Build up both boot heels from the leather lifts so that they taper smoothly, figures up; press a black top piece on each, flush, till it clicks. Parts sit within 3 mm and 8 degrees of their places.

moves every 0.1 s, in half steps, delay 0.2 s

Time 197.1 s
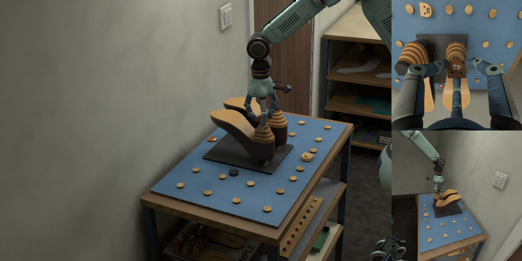C528 R544701643503600498413502451037t500474646i523513646m477514646e612588627

R500508500
R500508500
R500506500
R500504500
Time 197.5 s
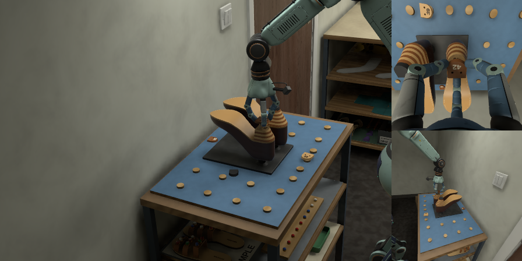C528 R545702643504600498413503451037t500474646i523513646m477514646e611589627

R500504500
R500504500
R500504500i491496496
R500504500
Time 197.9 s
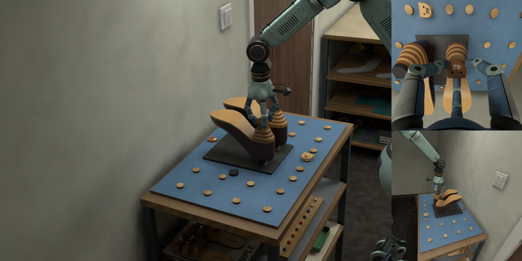C528 R545703643504600498413503451037t500474646i523513646m477514646e611589628

R500508500
R500510500
R500508500
R500508500
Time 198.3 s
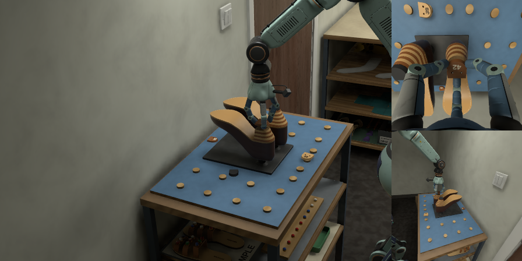C528 R545704643504600498413503451037t500474646i522514646m477514646e610590628

R500510500
R502510500
R502510500
R500506500
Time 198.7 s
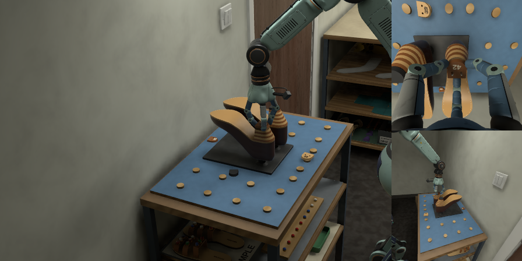C528 R545706643504600498413503451037t500474646i522514646m477514646e609590628

R500504500
hold
hold
hold
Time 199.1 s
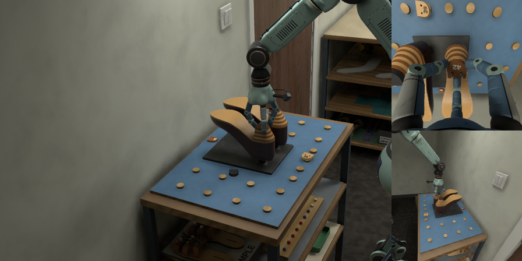C528 R545708643504600498413503451037t500474646i522514646m477514646e609591628

Rt500503499i496498499m504498499
Rt500501500i499500500m501500500
Rt500498500i502501500m498501500
Rt500497500i503501500m497501500
hold
Rt500498500m499500500
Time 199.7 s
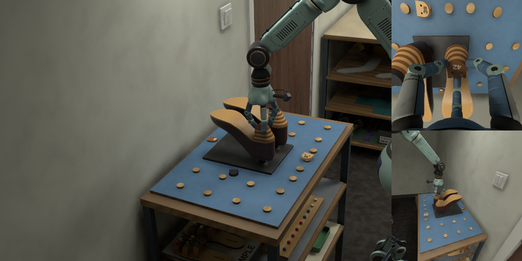C528 R545708643504600498413503451039t500473646i524515646m476515646e609591628

Rt500498500m499500500
Ri501501500
R500490500m499501500
R500472500i501500500
R506462500500510500500t500493500i507503500m494504500
R516462502500528500500
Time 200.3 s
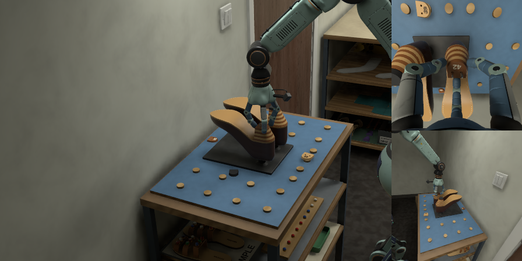C528 R545707643504600498413503451046t500469646i526516646m473515646e609590628

R532472505502550500500
R552486507502574500500t500498500
R570498508502586500500
R582500512504592500500
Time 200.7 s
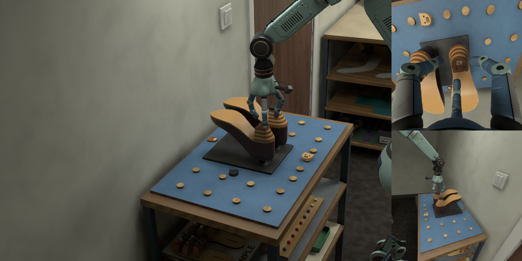C528 R548700643503600498404503471058t500463646i532518646m468519646e615586627

R584510512504592500500
R586530512502592500500
R582562510502590500500
R574594510502588500500
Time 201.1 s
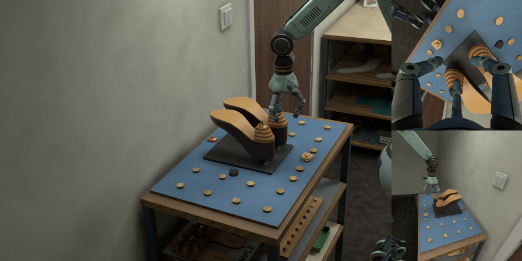C528 R565700646502600499407502536060t500462646i533519646m467519646e627580626

R556616508500576500500
R538624505500562500500
R522606503502540500500
R508568502502516502500
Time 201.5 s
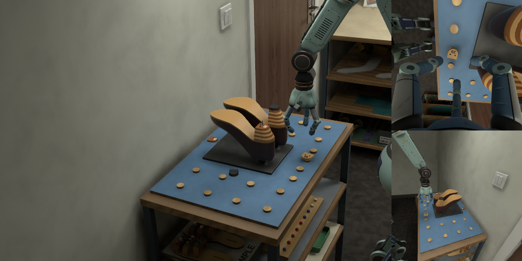C528 R581718648501600499446501584060t500462646i533519646m467519646e624582630

R502534500500504502500
hold
R500502500
hold
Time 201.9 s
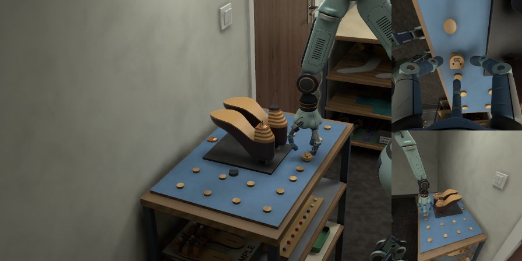C528 R584735648500600500463500593060t500462646i533519646m467519646e612591636

hold
R500510500t500502500i497499500m503498500
R500522500500502500500t500506499i492496499m507495499
R500530500t500502500i497499500m503498500
R500530500i501501500m499501500
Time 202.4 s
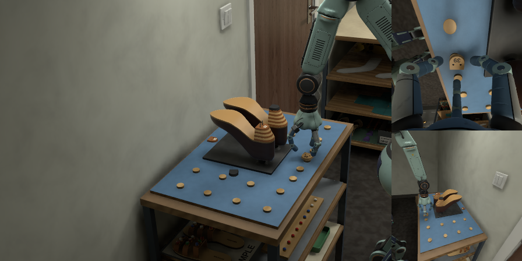C528 R584736648500600500463500593059t500462646i533519646m468519646e611591637

R500524500m497502501
R500518500t500505500i495497500m505497500
Rt500511500i490494500m510494500
Rt500511500
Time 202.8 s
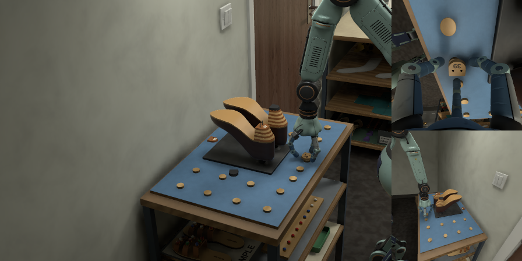C528 R584743648500600500463500593054t500465646i530518646m470518646e606596639

Rt500503499i497498499m504498499
Rt500506498i492495497m508495497
Rt500510496i487493494m513493494
Rm512493495
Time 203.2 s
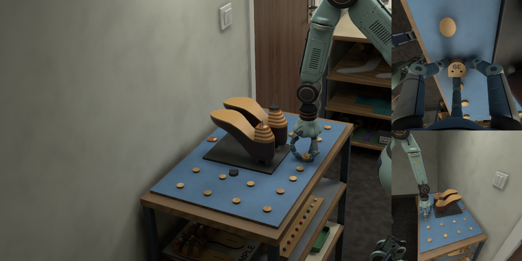C528 R584743648500600500463500593036t500474646i523513646m478513646e605597639

hold
hold
hold
hold
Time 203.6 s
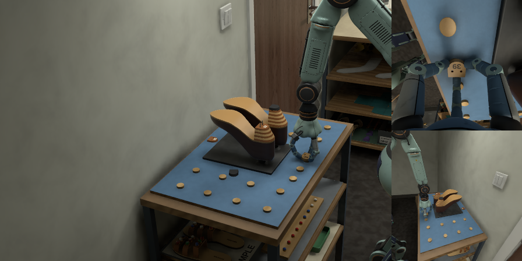C528 R584743648500600500463500593033t500475646i521512645m479512646e605597639

R500490500
R500472500
R498438498500494500500
R492406498500484498500
R478388497500464498500
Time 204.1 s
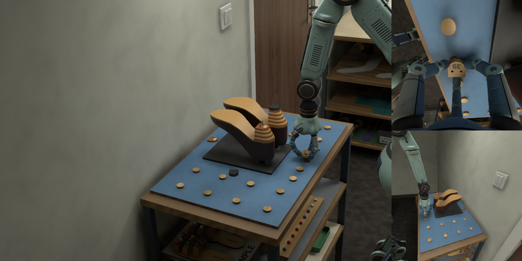C528 R584739648500600500463500593033t500475646i521512645m479512646e608594638

R462382495500444498500
R448386493498430498500
R438396492498424498500
R426416490498420498500
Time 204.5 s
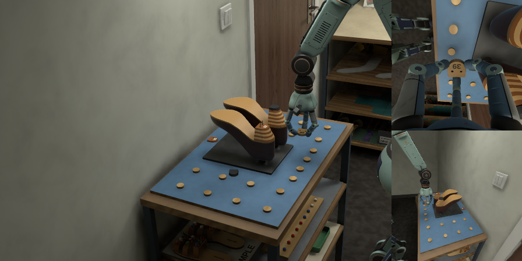C528 R576712647501600500431501572033t500475646i521512645m479512646e626581628

R420442490498418498500
R420472490498416498500
R420492490496414500500
R426500492496418500500
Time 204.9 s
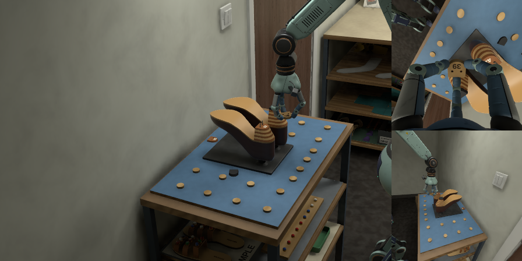C528 R562699645502600499404503527033t500475646i521512645m479512646e626580626

R434500492496420500500
R452502493498432500500
R468502497498448502500i489493496
R486506498498472502500
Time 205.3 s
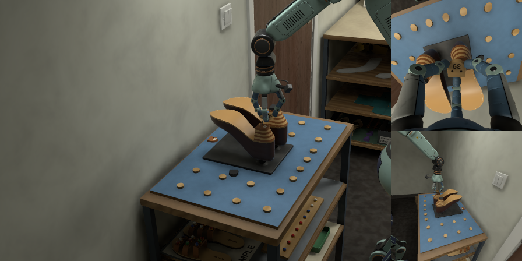C528 R547699643504600498405503468033t500475646i521512645m479512646e616586627

R494510500500488502500
R498508500
R500504500
hold
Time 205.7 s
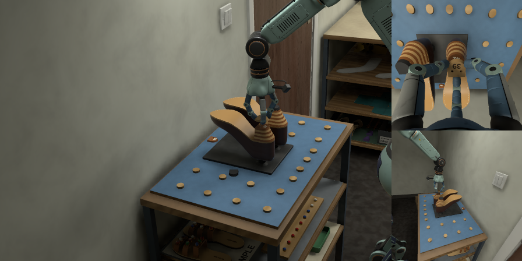C528 R544700643504600498413502450033t500475646i521512646m479512646e612588627

hold
hold
R500502500
R500506502498500500500
R500510502
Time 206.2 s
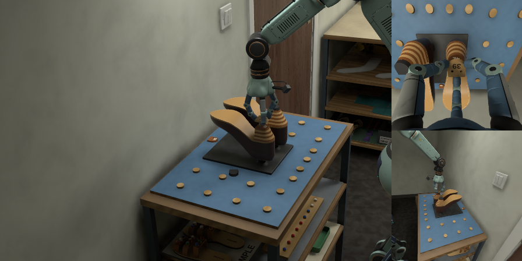C528 R544700643503600498413502450033t500475646i521512646m479512646e612588627

R500510502498500500500
R500508500
R500506500
hold
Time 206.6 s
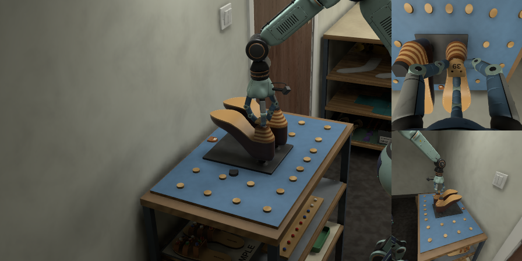C528 R544702643503600497413501450033t500475646i521512646m479512646e611589628

R500502500
R500504500
R500504500
R500504500
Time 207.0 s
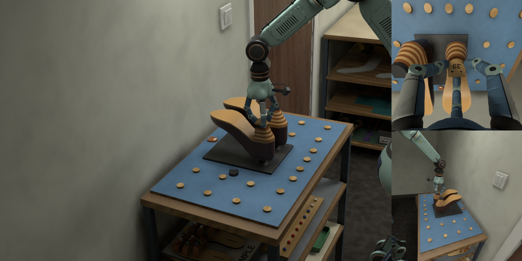C528 R544703643503600497413501450033t500475646i521512646m479512646e611589628

R500506500
R500508500
R500508500
R500508500
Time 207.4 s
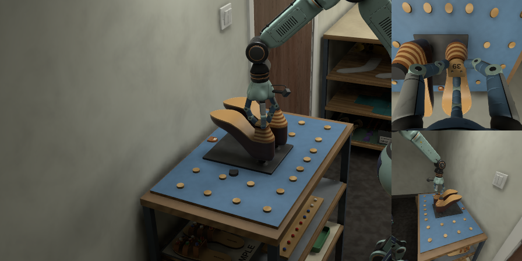C528 R544704643503600497413501450033t500475646i521512646m479512646e610590628

R500508500
hold
R500502500
hold
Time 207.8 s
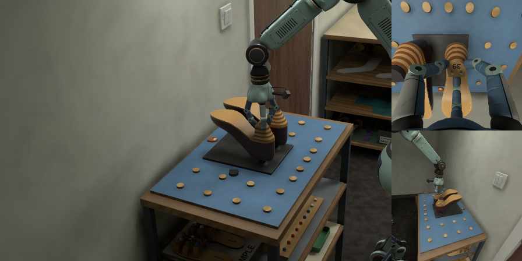C528 R544706643503600497413501450033t500475646i521512646m479512646e609590628

hold
Rt500505499i494497498m505496498
Rt500499500i499500500m501500500
Rt500498500i502501500m498501500
Rt500497500i503501500m498502500
hold
Rt500499500
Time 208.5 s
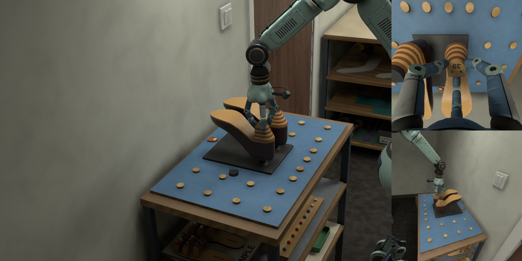C528 R544706643503600497413501450038t500472646i524513646m477513646e609591628

R500492500i501501500m498501500
R500478500t500499500
R492460508500494500500t500511500i490495500m509494500
R479444521500482500500m509494500
R459448539500462502500t500511500i490495500m510494500
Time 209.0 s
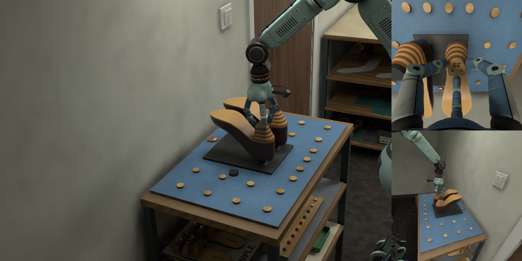C528 R544704643503600497413501450041t500472646i525514646m476514646e610590628

R438470560502440504500t500503499i496498498m504498499
R422490574502424506500t500502500i497498500m503499500
R416500580502418506500t500503499i496497498m504498498
R414502584504416506500t500501501i499499501m501499501
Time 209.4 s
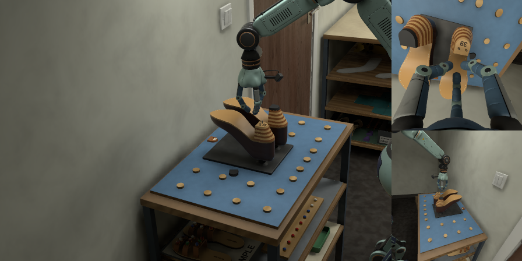C528 R535694651503600498430500428017t500484646i514508646m485508646e608592631

R416502580506416506500t500503499i496498498m504498498
R416506580506416506500t500499501i501501501m498501501
R414514582506416506500m499501501
R422538576506422504500t500499501
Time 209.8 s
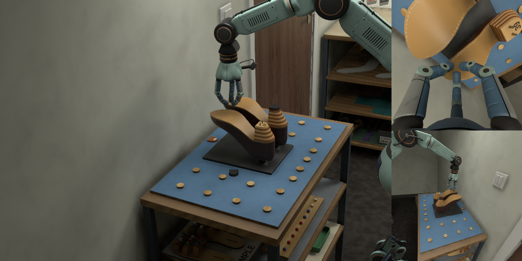C528 R517694668500600500484500401012t500486646i512507646m488507646e595606639

R436570562506436504500
R453598545506454504500
R473612525504476502500
R488618508
